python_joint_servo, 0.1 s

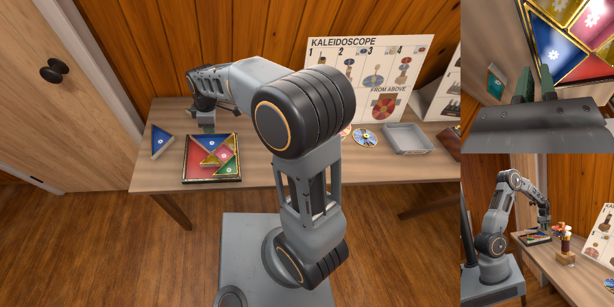R joints -33 22 98 0 60 -58, 444 250 66, 0 -1 -100, -100 -2 0, 15. Torso joints 353. Base. Head 1 57. Camera 10 168 568, 54 1 -84, 2 -100 0
arm.servo_j([-0.580, 0.387, 1.717, -0.006, 1.043, -1.008])
arm.gripper.move(0.015)
torso.move(0.353)
base.move(0.000, 0.000, 0.000)
head.move(0.020, 0.997)

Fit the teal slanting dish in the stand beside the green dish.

arm.servo_j([-0.581, 0.457, 1.567, -0.005, 1.124, -0.868])
